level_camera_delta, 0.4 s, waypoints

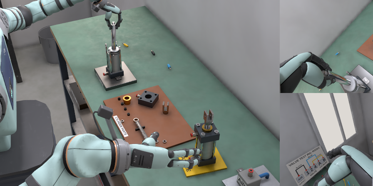R 57 575 553, 56 39 73, 80 -4 -59, 81, tips 13 -10 103, 18 89 104, 3 90 105. L -132 805 1468, -6 100 -3, -92 -6 -39, 12, tips 13 -26 105, 18 -50 105, 3 -50 105. Base. Camera 1066, -2 62 78, 100 3 0

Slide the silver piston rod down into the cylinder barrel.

R499500500500500500500 L490505496503500494488t502477492i499514494m501509496 B500500500
